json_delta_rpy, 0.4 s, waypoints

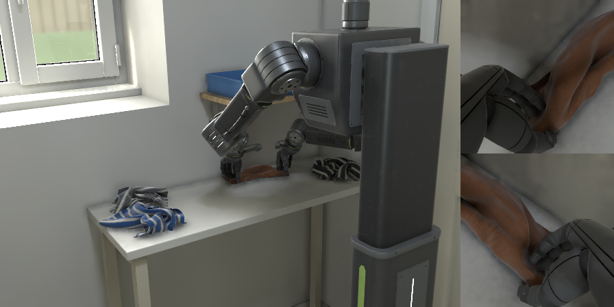R 565 -178 821, 1 3 -100, 97 -25 0, 26, tips 13 20 104, 17 59 105, 4 58 105, -10 59 102, -24 61 92. L 613 -1 821, 1 -8 -100, -97 24 -3, 26, tips 12 -20 104, 18 -59 106, 3 -59 105, -10 -60 102, -23 -61 92. Base. Camera -828 902 1420, 82 -50 -29, -53 -85 -3

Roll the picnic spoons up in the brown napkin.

{"right": {"position": {"x": 0.7, "y": -0.4, "z": -4.6}, "rotation": {"roll": 0.0, "pitch": 0.1, "yaw": 0.0}, "thumb": {"thumb_x": 0.2, "thumb_y": -0.1, "thumb_z": 0.0}, "middle": {"middle_x": 0.0, "middle_y": -0.1, "middle_z": 0.0}, "ring": {"ring_x": -0.1, "ring_y": 0.8, "ring_z": 0.1}, "little": {"little_x": 0.1, "little_y": 0.6, "little_z": 0.0}}, "left": {"position": {"x": 0.7, "y": 1.6, "z": -4.9}, "rotation": {"roll": 0.5, "pitch": 0.2, "yaw": 0.0}, "thumb": {"thumb_x": -0.2, "thumb_y": 0.6, "thumb_z": 0.0}, "index": {"index_x": 0.1, "index_y": -0.8, "index_z": 0.0}, "middle": {"middle_x": 0.0, "middle_y": 0.1, "middle_z": 0.0}, "ring": {"ring_x": 0.0, "ring_y": -0.8, "ring_z": 0.1}, "little": {"little_x": 0.1, "little_y": 0.2, "little_z": 0.0}}, "base": {"forward": 0.0, "left": 0.1, "turn_left": 0.0}}
